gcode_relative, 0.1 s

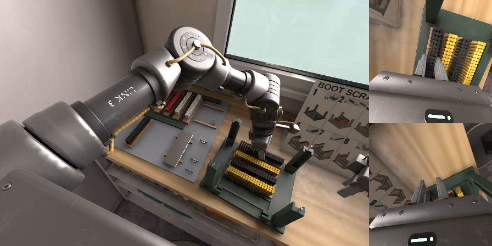R 461 -318 146, 0 0 -100, -90 44 0, 28. L 546 -111 67, -5 -30 -95, -99 15 0, 20. Base. Camera 123 29 632, 61 25 -76, 38 -93 0

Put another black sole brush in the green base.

T2 G91 G1 X0.1 Y0.3 Z-1.4 A0.6 B-0.1 C-0.2 S0.0
